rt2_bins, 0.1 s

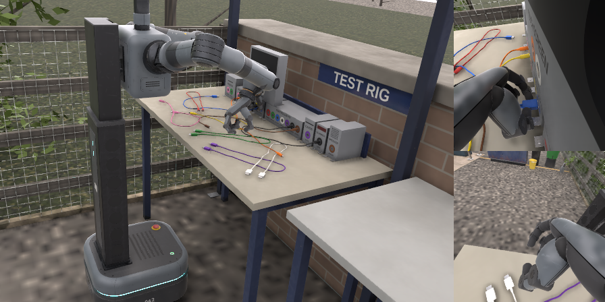R 278 -438 992, 4 -47 -88, -97 18 -14, 18, tips 17 22 108, 26 70 109, 6 44 75, -13 40 67. L 679 64 879, 49 -1 -87, 23 -96 14, 1, tips 12 -34 107, 25 -58 111, 6 -45 63, -14 -43 56. Base. Camera -473 -1673 1568, 45 79 -41, 88 -47 7

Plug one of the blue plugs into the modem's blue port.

0 128 128 128 128 128 128 206 128 128 128 128 128 128 128 128 128 128 128 128 128 128 128 135 128 129 255 128 127 127 128 129 127 128 128 128 128 128 128 128 128 128
